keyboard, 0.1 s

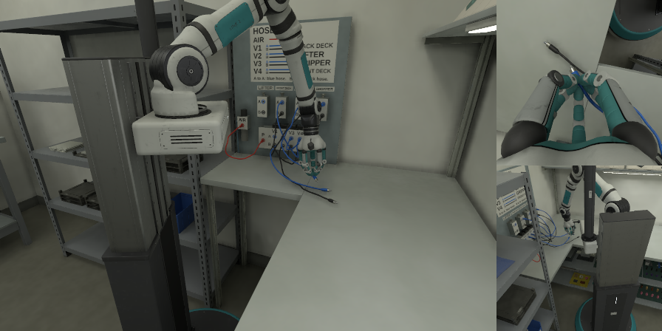R 247 429 986, 8 98 -19, -37 20 90, 10, tips 0 -12 146, 10 -3 145, 10 10 146, -9 10 147, -10 -3 145. Base. Camera 530, -1 37 93, 100 2 0

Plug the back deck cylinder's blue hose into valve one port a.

> a5 r8 w4 q3 x10
